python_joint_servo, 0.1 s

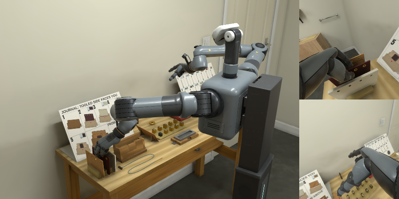R joints -16 102 30 138 -128 69 -42, 501 -267 402, 67 35 -65, 48 -88 3, 71, tips 17 -13 122, 29 105 124, 6 43 75, -13 40 67. L joints 74 59 -96 95 -138 79 -30, 591 271 115, 37 -2 -93, -23 -97 -7, 15, tips 17 -31 124, 25 -63 125, 6 -62 124, -13 -40 67. Torso joints 720. Base. Camera -459 1385 1058, 51 -76 -39, -83 -56 1
right.servo_j([-0.272, 1.784, 0.518, 2.403, -2.235, 1.198, -0.739])
right.gripper.move(0.071)
right.move_thumb(0.017, -0.013, 0.122)
right.move_index(0.029, 0.105, 0.124)
right.move_middle(0.006, 0.043, 0.075)
right.move_ring(-0.013, 0.040, 0.067)
left.servo_j([1.296, 1.033, -1.668, 1.654, -2.400, 1.380, -0.519])
left.gripper.move(0.015)
left.move_thumb(0.017, -0.031, 0.124)
left.move_index(0.025, -0.063, 0.125)
left.move_middle(0.006, -0.062, 0.124)
left.move_ring(-0.013, -0.040, 0.067)
torso.move(0.720)
base.move(0.000, 0.000, 0.000)

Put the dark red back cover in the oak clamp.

right.servo_j([-0.271, 1.787, 0.517, 2.403, -2.235, 1.197, -0.737])
right.move_index(0.029, 0.105, 0.123)
right.move_middle(0.006, 0.044, 0.076)
left.servo_j([1.295, 1.034, -1.669, 1.653, -2.400, 1.378, -0.520])
left.gripper.move(0.013)
left.move_thumb(0.017, -0.034, 0.124)
left.move_index(0.025, -0.060, 0.125)
left.move_middle(0.006, -0.060, 0.125)
